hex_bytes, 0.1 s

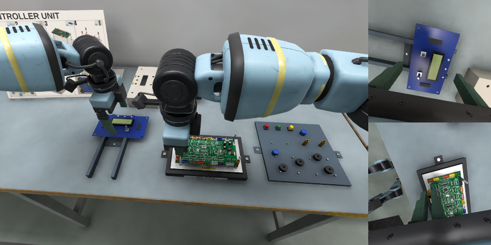R -10 386 240, 0 100 -1, 11 1 99, 9. L -209 425 382, 0 100 -1, 8 1 100, 105. Base. Head 4 50. Camera 1292, 0 77 64, 100 0 0

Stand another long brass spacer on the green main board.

800800843800800800FEF8008008008008008000B0800800800800800
